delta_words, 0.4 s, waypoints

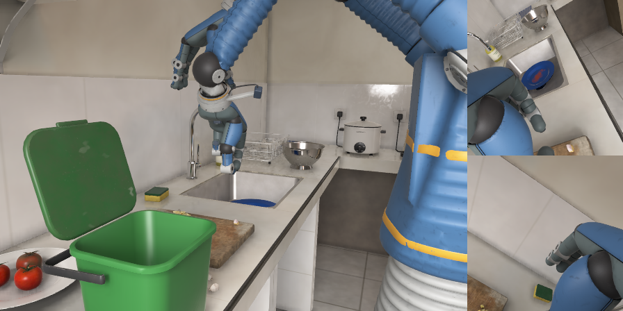R -94 -5 1146, 0 100 0, -92 0 39, 154, tips 26 -17 196, 37 167 199, 7 168 200, -22 168 194. L 1 245 1027, 1 100 -2, -20 -1 -98, 14, tips 29 -46 176, 31 -103 179, 11 -70 120, -19 -65 106. Camera 446, 0 19 98, 100 -2 0

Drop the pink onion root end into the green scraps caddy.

R right 0 tipaway 0 L right 8 down 88 away 46 tipaway 1 cw 12 close 1t500500500i500500500m500500500r500500500
